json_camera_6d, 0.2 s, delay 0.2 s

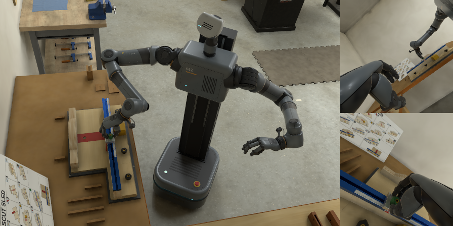R -296 113 1675, -11 68 72, -99 0 -15, 23, tips 16 27 124, 25 64 125, 6 67 125, -14 43 56. L 377 184 1596, -71 58 40, 67 37 65, 49, tips 17 -14 123, 27 -79 124, 6 -79 124, -13 -40 67. Base. Camera 1454, 8 -69 -72
{"right": {"position": [-0.296, 0.113, 1.675], "rotation": [0.106, 0.730, -0.675, -0.988, 0.003, -0.153], "gripper": 0.023, "thumb": [0.016, 0.027, 0.124], "index": [0.025, 0.064, 0.125], "middle": [0.006, 0.067, 0.125], "ring": [-0.014, 0.043, 0.056]}, "left": {"position": [0.377, 0.184, 1.596], "rotation": [-0.225, -0.725, 0.651, 0.667, 0.373, 0.645], "gripper": 0.049, "thumb": [0.017, -0.014, 0.123], "index": [0.027, -0.079, 0.124], "middle": [0.006, -0.079, 0.124], "ring": [-0.013, -0.040, 0.067]}, "base": [0.000, 0.000, 0.000]}

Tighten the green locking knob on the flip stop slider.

{"right": {"position": [-0.296, 0.111, 1.677], "rotation": [0.695, 0.560, -0.450, -0.711, 0.449, -0.540], "gripper": 0.036, "thumb": [0.016, 0.019, 0.124], "index": [0.026, 0.074, 0.125], "middle": [0.006, 0.075, 0.125], "ring": [-0.014, 0.042, 0.061]}, "left": {"position": [0.377, 0.184, 1.596], "rotation": [-0.225, -0.724, 0.652, 0.667, 0.373, 0.645], "gripper": 0.049, "thumb": [0.017, -0.014, 0.123], "index": [0.026, -0.079, 0.125], "middle": [0.006, -0.079, 0.124], "ring": [-0.013, -0.040, 0.067]}, "base": [0.000, 0.000, 0.000]}
